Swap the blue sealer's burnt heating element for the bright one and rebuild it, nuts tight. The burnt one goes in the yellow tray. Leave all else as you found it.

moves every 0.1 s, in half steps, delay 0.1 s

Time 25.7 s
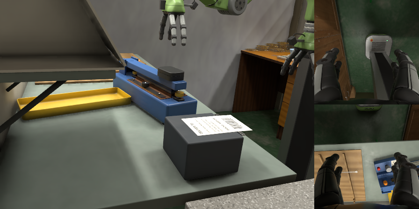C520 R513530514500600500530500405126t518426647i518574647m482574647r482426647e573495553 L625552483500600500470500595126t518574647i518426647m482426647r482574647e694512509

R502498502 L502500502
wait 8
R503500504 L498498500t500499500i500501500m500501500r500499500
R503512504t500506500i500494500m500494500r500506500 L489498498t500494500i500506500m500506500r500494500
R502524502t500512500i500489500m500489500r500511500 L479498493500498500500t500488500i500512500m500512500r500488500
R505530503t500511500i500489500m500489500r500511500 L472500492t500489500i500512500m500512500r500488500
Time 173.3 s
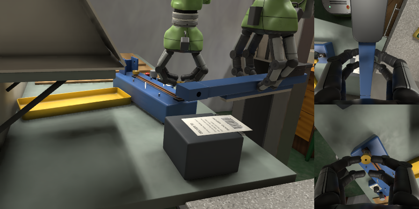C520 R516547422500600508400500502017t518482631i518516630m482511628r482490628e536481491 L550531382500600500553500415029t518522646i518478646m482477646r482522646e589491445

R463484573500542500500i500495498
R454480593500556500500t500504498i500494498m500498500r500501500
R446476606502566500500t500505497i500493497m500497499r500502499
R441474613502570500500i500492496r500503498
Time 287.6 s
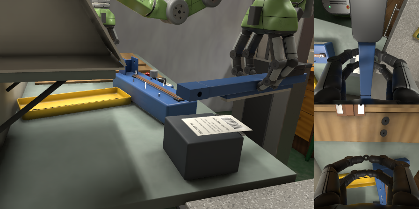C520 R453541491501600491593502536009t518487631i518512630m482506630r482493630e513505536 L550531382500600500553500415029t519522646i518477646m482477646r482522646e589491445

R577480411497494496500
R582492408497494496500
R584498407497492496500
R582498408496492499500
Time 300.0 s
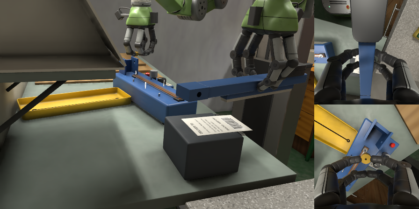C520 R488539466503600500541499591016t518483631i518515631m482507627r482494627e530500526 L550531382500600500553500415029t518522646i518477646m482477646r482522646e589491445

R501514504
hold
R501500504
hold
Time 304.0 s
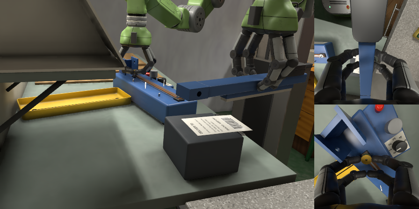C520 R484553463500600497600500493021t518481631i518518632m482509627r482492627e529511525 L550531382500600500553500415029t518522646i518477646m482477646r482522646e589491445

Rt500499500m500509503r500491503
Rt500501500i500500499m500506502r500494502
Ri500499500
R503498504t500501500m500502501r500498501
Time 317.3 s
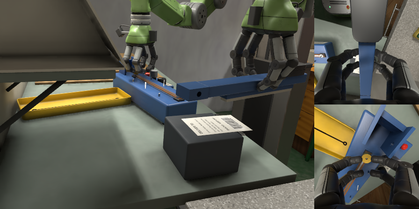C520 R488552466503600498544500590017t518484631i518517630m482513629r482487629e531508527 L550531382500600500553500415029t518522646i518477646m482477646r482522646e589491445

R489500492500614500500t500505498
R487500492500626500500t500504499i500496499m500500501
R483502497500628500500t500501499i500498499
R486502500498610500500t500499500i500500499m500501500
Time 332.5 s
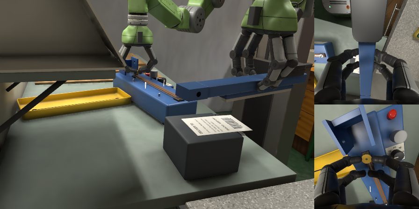C520 R485552464501600497594500533019t519483630i518518629m482510628r482491628e529512525 L550531382500600500553500415029t518522646i518477646m482477646r482522646e589491445

R514498514500374500500i500499501m500504502r500496502
R510498515500392500500i500496501
R503500508500474500500t500501500i500496501m500504502r500496502
R495500497500566500500t500503499i500498499m500498500r500502500
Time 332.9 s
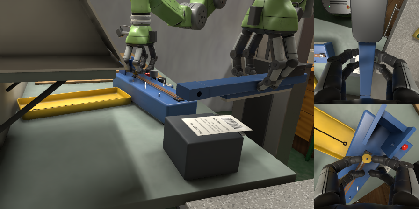C520 R488552466503600499543500590018t519484631i518518630m482513629r482487630e531509527 L550531382500600500553500415029t518522646i518477646m482477646r482522646e589491445

R489500492500614500500t500505498i500496498m500494498r500506498
R487500492500624500500t500504498i500498498m500496498r500505498
R483500497498626500500t500501500i500499500m500501500r500499500
R486500500498610500500t500498500i500500501m500505501r500495501
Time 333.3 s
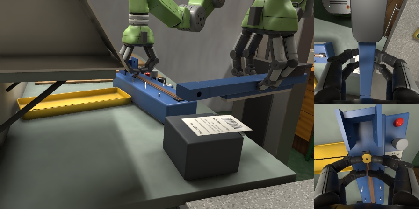C520 R485552463501600498594500533016t519485630i518517630m482509628r482491629e529511525 L550531382500600500553500415029t518522646i518477646m482477646r482522646e589491445

R499500504498526500500i500501501m500506502r500494502
R511500506500434500500t500497500i500502501m500505501r500495501
R518500509500386500500t500497500i500503500m500504500r500496500
R518498511500376500500t500502500i500497500m500499501r500500501
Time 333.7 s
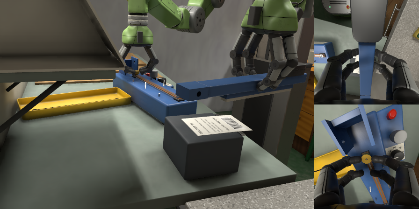C520 R485552464501600497594500533021t519482630i518518631m482515630r482485630e529512525 L550531382500600500553500415029t518522646i518477646m482477646r482522646e589491445

R515498516500374500500t500504500i500496499m500498500r500503500
R511498516500390500500t500507498i500492497m500493498r500507497
R503498506500474498500t500508497i500490495m500491495r500510495
R495498495500566498500i500491496
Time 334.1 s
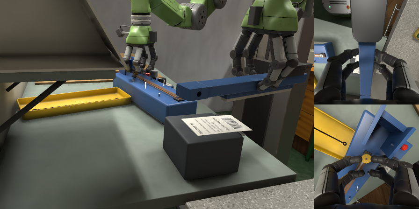C520 R488552466503600499543500590016t519484631i518516630m482512629r482489629e531509527 L550531382500600500553500415029t518522646i518477646m482477646r482522646e589491445

R488500490500616500500m500495498
R485500492500624502500t500505497i500493497m500498500
R485500496500622500500t500501499i500497499m500501500r500499500
R486500500498610500500t500499500i500500499m500502501r500498501
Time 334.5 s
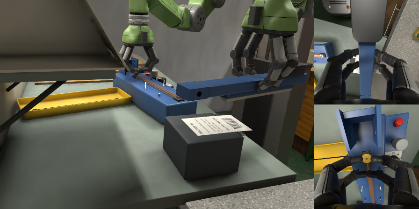C520 R485552463501600497594500534016t519485631i518516630m482507627r482494626e529511525 L550531382500600500553500415029t518522646i518477646m482477646r482522646e589491445

R490500502498570500500t500498500i500501500m500503500r500497501
Rt500497500i500503500m500503500r500497500
Ri500503500m500504500r500496500
R501500504500500500500t500498500
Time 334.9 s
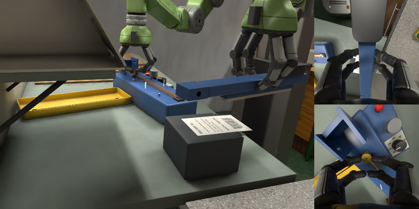C520 R483552463500600497600500493021t519482630i518518630m482511627r482490627e528512524 L550531382500600500553500415029t518522646i518477646m482477646r482522646e589491445

R501498504t500500501i500501500m500505501r500494501
R507498505500468500500t500500501i500499500m500505502r500494502
R513498506500422500500t500501500i500499501m500505503r500494503
R517498507500390500500
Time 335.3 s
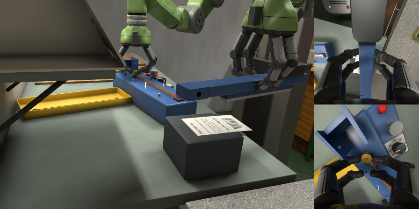C520 R484552463500600497600500508022t519481631i518519630m482516628r482485628e528512524 L550531382500600500553500415029t518522646i518477646m482477646r482522646e589491445

R518498511500380500500t500503500i500500501m500501502r500499502
R517498516500376500500t500504500i500495500m500497501r500503501
R513500516500378500500t500504499i500497499m500497499r500503499
R506500509500446500500t500505497i500493497m500494497r500506497
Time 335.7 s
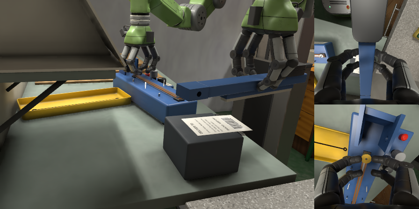C520 R487552465502600498559500581018t519484631i518517631m482516631r482484631e530510526 L550531382500600500553500415029t518522646i518477646m482477646r482522646e589491445

R498500498500542500500
R490500491498604500500i500495497
R487500492498624500500t500502499i500498499m500501500r500499500
R485500494500626500500t500501500i500499500m500501501r500499501
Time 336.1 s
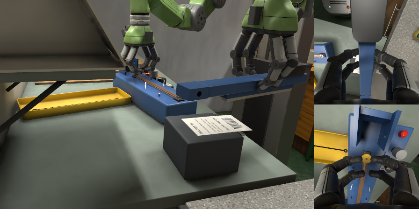C520 R486552464501600497581500559016t519484630i518516629m482512628r482488628e530510526 L550531382500600500553500415029t518522646i518477646m482477646r482522646e589491445

R484500499500622500500t500499500i500500501
R492500503498554500500i500501500m500502500r500498500
R507500505498458500500t500498500i500502500m500502500r500498500
R516500510500396500500
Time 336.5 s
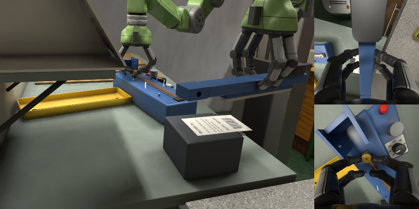C520 R484552463500600497600500507018t519483630i518517630m482513628r482487628e529512524 L550531382500600500553500415029t518522646i518477646m482477646r482522646e589491445

R518498511500376500500t500501500i500501501m500501502r500499502
R516498514500374498500t500503499i500498500m500500501r500500501
R513498516500378498500t500506498i500494498m500495499r500505499
R506498511500446500500t500508497i500490496m500491496r500509496
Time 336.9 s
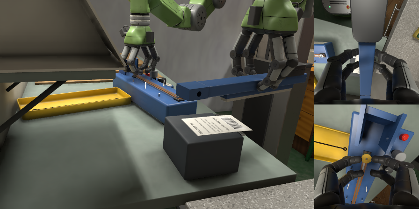C520 R487552465503600498559500581018t519484630i518518630m482515630r482485630e530510526 L550531382500600500553500415029t518522646i518477646m482477646r482522646e589491445

R498498498500544500500t500506498i500492497m500494497r500507497
R490500491500606500500t500506497i500493497
R487502492500624500500
R483502497500626500500t500502499i500497499r500499500
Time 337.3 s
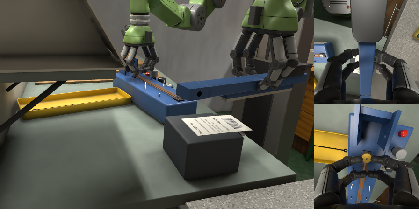C520 R486552464502600498580500559016t519485630i518517630m482508627r482493627e530510526 L550531382500600500553500415029t518522646i518477646m482477646r482522646e589491445

R484500501498624500500t500499500i500499500m500501500
R492500503498556500500t500498500i500501500m500502500r500498500
R507500505500460500500t500498500i500502500m500503500r500497500
R515500508500396500500t500497500i500503500m500503500r500497500
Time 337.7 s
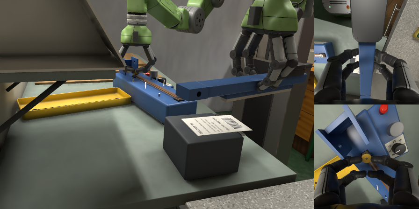C520 R484552463501600497599500517018t519483630i518517629m482510626r482491627e529512525 L550531382500600500553500415029t518522646i518477646m482477646r482522646e589491445

R518500511500378500500t500503501i500501501m500504504r500495504
R517498516500374500500t500504500i500498500m500501503r500499503
R513498518500378500500t500507498i500494498m500497500r500503500
R506500509500446500500t500505498m500496499
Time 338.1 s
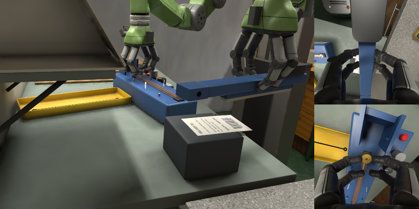C520 R487552465502600498559500581018t519484631i518518630m482512629r482488630e530510526 L550531382500600500553500415029t518522646i518477646m482477646r482522646e589491445

R500500498500542500500i500496499
R492500491498604500500r500502500
R487502492498624500500r500501500
R485502496500628500500t500502499i500498499
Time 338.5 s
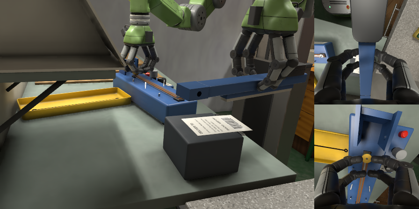C520 R486552464501600497580500560016t519485630i518517629m482509628r482492628e530510526 L550531382500600500553500415029t518522646i518477646m482477646r482522646e589491445

R484502499500624498500t500499500i500500499m500501500r500499500
R494502503498556498500i500501500m500502500r500498500
R509500505498462500500t500498500i500502500m500503500r500497500
R518500509500398500500t500497500i500503500m500503500r500496500
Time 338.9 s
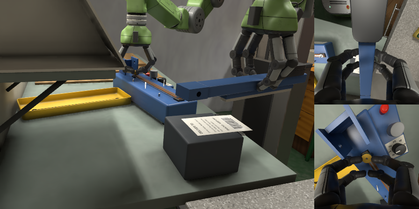C520 R484552463500600497600500508017t519484630i518517629m482510628r482491628e528512524 L550531382500600500553500415029t518522646i518477646m482477646r482522646e589491445

R518498511500378500500t500501501i500501502m500504503r500496503
R516498514500374500500i500497502
R513498516500378500500t500502500m500502502r500498502
R506498509500446500500i500495500
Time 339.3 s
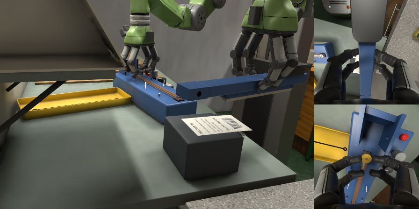C520 R487552465503600498559500581019t519483631i518518631m482514631r482487630e530510526 L550531382500600500553500415029t518522646i518477646m482477646r482522646e589491445

R496498499498544500500t500504498i500498498m500496498r500503498
R489498492498606500500t500507497i500494496m500492496r500507496
R487500492500624500500i500494496m500492496r500508496
R485502496500624500500t500502499i500497499m500499500r500501500
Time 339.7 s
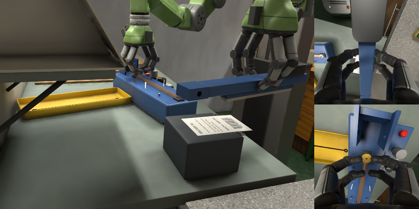C520 R486552464502600497581500559016t519485630i518517630m482509628r482490628e530510526 L550531382500600500553500415029t518522646i518477646m482477646r482522646e589491445

R484500501500622500500t500499500i500500501m500506503r500495503
R494500503500554500500t500497500i500501501m500508503r500493503
R507500505500458500500t500497501i500502501m500507502r500493502
R517500507498394500500t500496501i500503501m500505501r500495501
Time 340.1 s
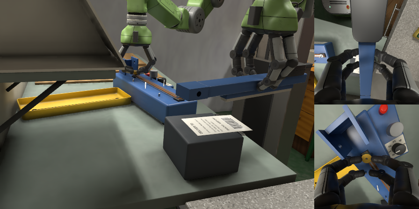C520 R484552463500600497600500508018t519483630i518517631m482513630r482487630e528512524 L550531382500600500553500415029t518522646i518477646m482477646r482522646e589491445

R518498511498378500500t500503500i500499500m500500501r500500501
R517498516500376500500t500505499i500496499m500497499r500503499
R513498516500380500500t500507498i500492497m500493497r500507497
R506500509500446500500m500493497r500506497
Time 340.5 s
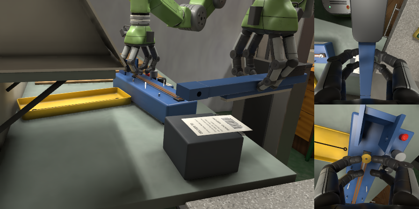C520 R488552465502600498550500586016t519484630i518517631m482513630r482487630e531509527 L550531382500600500553500415029t518522646i518477646m482477646r482522646e589491445

R498500498500542500500i500495497m500496498
R490500491500604500500r500501500
R487502492500624498500i500496498
R483502497500628498500t500501499i500498499
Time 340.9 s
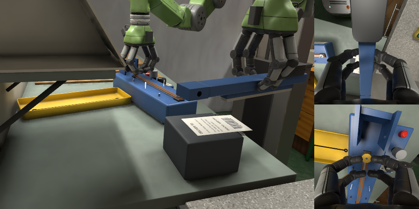C520 R486552464501600497580500560016t519485630i518517630m482509628r482491628e530510526 L550531382500600500553500415029t518522646i518477646m482477646r482522646e589491445

R484502501500624500500t500499500i500500501
R494502503500556500500t500498500i500501500m500502500r500499499
R507500505498460500500t500498501i500502501r500497500
R515500508498396500500t500497500i500503500m500504500
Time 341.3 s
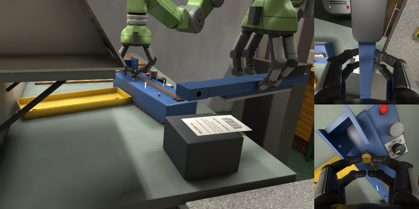C520 R484552463500600497600500508018t519483630i518517630m482510628r482491628e528512524 L550531382500600500553500415029t518522646i518477646m482477646r482522646e589491445

R518498511500378500500t500501501i500501501m500504503r500496503
R516498514500376500500t500505499i500496499m500499501r500501501
R513498516500378500500t500507498i500493497m500495499r500505499
R506498509500446500500t500505498i500494498m500495498r500505498
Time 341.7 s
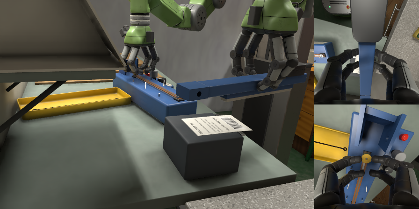C520 R487552465503600498559500581017t519484630i518517630m482512630r482488630e530510526 L550531382500600500553500415029t518522646i518477646m482477646r482522646e589491445

R498500500500542500500
R491500493500606500500
R487502492500624500500i500496499
R485502496498624500500t500502499i500498499
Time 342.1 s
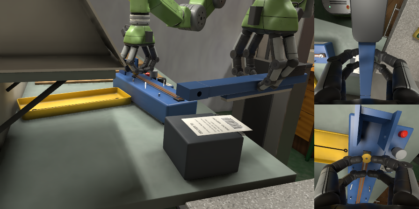C520 R486552464502600498580500559016t519485630i518516630m482508628r482492628e530510526 L550531382500600500553500415029t518522646i518477646m482477646r482522646e589491445

R484500499498618500500t500499500i500501500
R488502502500586500500m500502500r500498500
R494500503500540500500t500498500i500502500m500503500r500497500
R501500504t500497500i500503500m500504500r500496500
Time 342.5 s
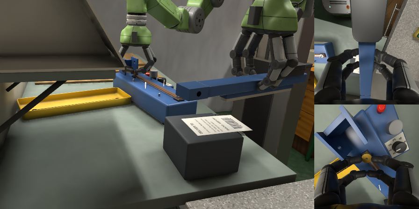C520 R483552463500600497600500494018t519484630i518518630m482509628r482491628e528512524 L550531382500600500553500415029t518522646i518477646m482477646r482522646e589491445

Rt500497500i500503500
Ri500502500
Ri500500501m500505501r500495501
R503498504500488500500t500500501i500498501m500506502r500494502
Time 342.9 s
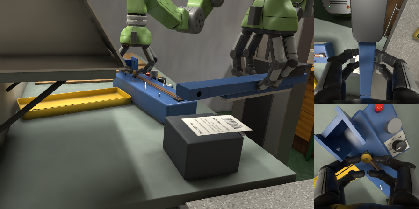C520 R484552463499600497600500493023t519481630i518520630m482512628r482488628e528512524 L550531382500600500553500415029t518522646i518477646m482477646r482522646e589491445

R509498505500446500500
R515498506500404500500i500499500
R518498509500382500500m500502501r500498501
R516498514500378500500t500505500i500496500m500497501r500503501
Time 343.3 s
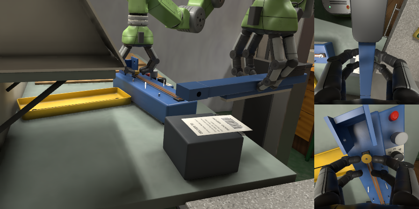C520 R485552464501600497593500538022t519481631i518519631m482517630r482483630e529511525 L550531382500600500553500415029t518522646i518477646m482477646r482522646e589491445

R515498516500376498500t500503499i500498499m500498500r500501500
R510498515500404498500t500505498i500495498m500495498r500505498
R501500504500494500500t500505497i500492496m500493496r500507496
R493500495500578500500t500503498i500496498m500497498r500503498
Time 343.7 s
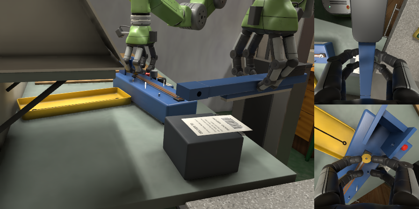C520 R488552466503600499544500590017t519483630i518517630m482514629r482485629e531509527 L550531382500600500553500415029t518522646i518477646m482477646r482522646e589491445

R488500490498620500500i500497499
R485502492498626500500t500501500i500498500
R483500497500626500500i500499500
R486500500500598500500t500499500i500501500m500501500
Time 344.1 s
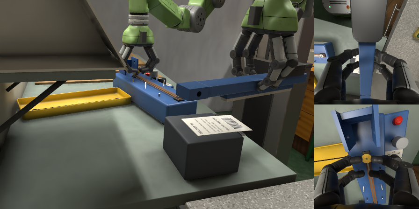C520 R485552463501600497596500530016t519484630i518516629m482512628r482488628e529511525 L550531382500600500553500415029t518522646i518477646m482477646r482522646e589491445

R501502504500508500500t500498500i500502500m500502500r500498500
R513502506500422500500
R518498509500382500500
R516496514498376500500t500501501i500497501m500501503r500500503
